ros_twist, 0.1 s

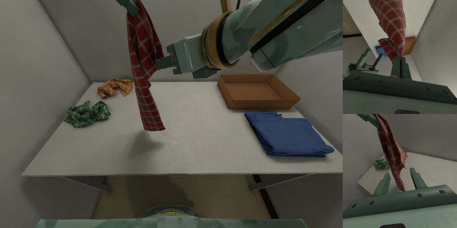R 436 0 429, 69 55 -47, 62 -78 0, 54. L 507 88 520, 30 -59 -75, 91 -7 42, 2. Base. Head 0 49. Camera 151 1 553, 66 0 -75, 0 -100 0

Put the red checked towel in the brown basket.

right_twist: {linear: {x: 0.057, y: 0.048, z: -0.039}, angular: {x: -0.02, y: 0.00, z: -0.04}}
right_gripper: {position: 0.054}
left_twist: {linear: {x: 0.000, y: 0.000, z: 0.000}, angular: {x: 0.00, y: 0.00, z: 0.00}}
left_gripper: {position: 0.002}
cmd_vel: {linear: {x: 0.000, y: 0.000}, angular: {z: 0.00}}
head: {pan: 0.00, tilt: 0.00}
